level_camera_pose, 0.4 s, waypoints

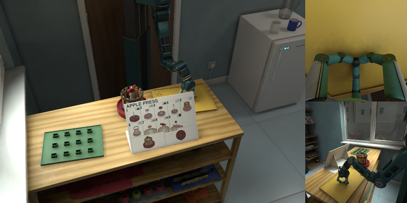R 229 1336 1577, 0 100 0, -74 0 67, 15, tips 0 -17 136, 13 8 136, -13 8 136. Base. Camera 1344, 0 65 76, 100 1 0
R557834644500600500426500567015t500500500i500500500m500500500 B500500500

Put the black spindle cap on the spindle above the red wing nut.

R556830644500600500427500568000t500505497i494496495m506496496
